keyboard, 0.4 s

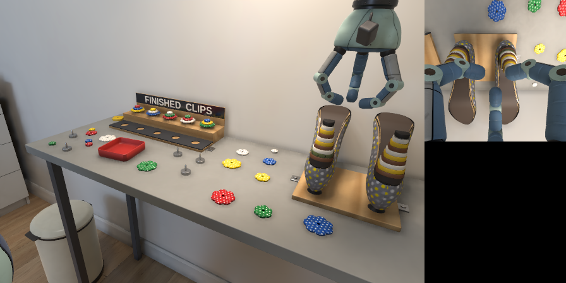R 245 114 439, 0 100 -1, -51 0 86, 29, tips 0 -23 132, 19 12 132, -19 12 132. Base. Camera 1136, 1 40 92, 100 -2 0

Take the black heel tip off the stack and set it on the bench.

B 29 35 0.0
